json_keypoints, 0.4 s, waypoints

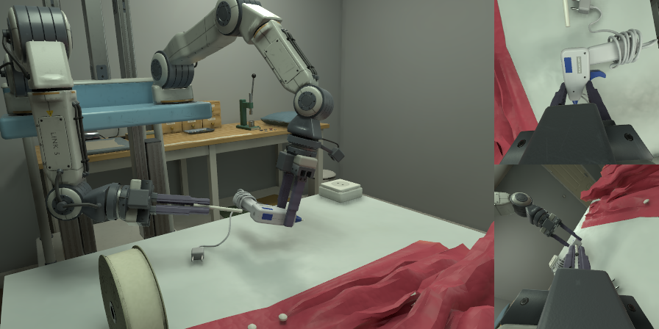R 749 49 1004, 42 89 -14, 44 -34 -83, 5. L 783 218 952, -7 -27 -96, -98 22 1, 36. Camera 1362 -214 1242, -83 50 -23, 52 85 -4
{"right": {"points": [698.3, -58.0, 1020.7, 743.6, 53.7, 1014.4, 754.9, 45.1, 993.3]}, "left": {"points": [791.6, 250.1, 1067.7, 755.4, 223.7, 952.9, 810.4, 211.5, 952.1]}}

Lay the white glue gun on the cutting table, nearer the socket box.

{"right": {"points": [697.8, -34.3, 1014.2, 747.0, 75.1, 1004.9, 755.8, 68.0, 988.5]}, "left": {"points": [791.9, 250.1, 1068.1, 760.5, 222.5, 953.3, 805.7, 212.4, 952.6]}}
